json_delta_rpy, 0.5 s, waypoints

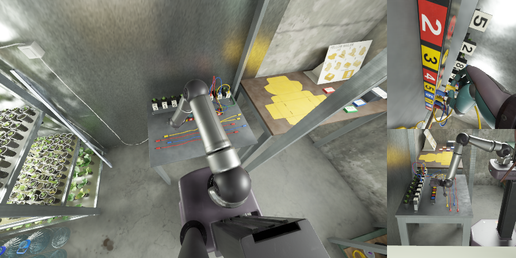R 631 -28 68, 8 -92 -39, 99 10 -2, 1, tips 16 35 106, 18 57 108, 7 46 62, -10 44 55, -22 43 50. Base. Head -12 58. Camera 11 140 853, 52 -11 -85, -21 -98 0

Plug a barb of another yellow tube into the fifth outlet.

{"arm": {"position": {"x": -2.5, "y": -2.3, "z": -6.6}, "rotation": {"roll": -1.2, "pitch": -4.8, "yaw": 0.0}, "grip": 0.00, "thumb": {"thumb_x": 2.2, "thumb_y": 13.6, "thumb_z": -7.5}, "index": {"index_x": 3.1, "index_y": -14.1, "index_z": -8.5}, "middle": {"middle_x": 0.0, "middle_y": 0.0, "middle_z": -0.7}, "ring": {"ring_x": -0.1, "ring_y": 0.0, "ring_z": 0.0}, "little": {"little_x": -0.2, "little_y": 0.2, "little_z": -0.5}}, "base": {"forward": 0.0, "left": 0.1, "turn_left": 0.0}}
